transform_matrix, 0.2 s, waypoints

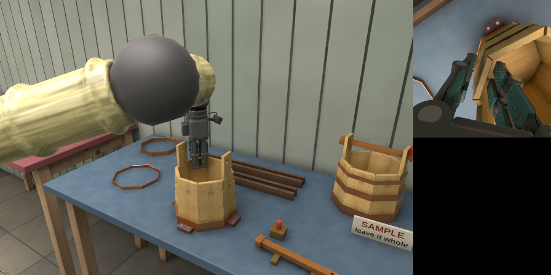R 753 -189 143, 0 0 -100, -42 -91 0, 29. Camera 274 -903 563, 54 75 -37, 80 -59 -3
matrix: 0.909 -0.417 0.002 0.753 -0.417 -0.909 0.001 -0.189 0.002 -0.001 -1.000 0.143; gripper: 0.029

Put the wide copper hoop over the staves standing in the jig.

matrix: 0.909 -0.417 0.003 0.753 -0.417 -0.909 0.001 -0.189 0.002 -0.002 -1.000 0.148
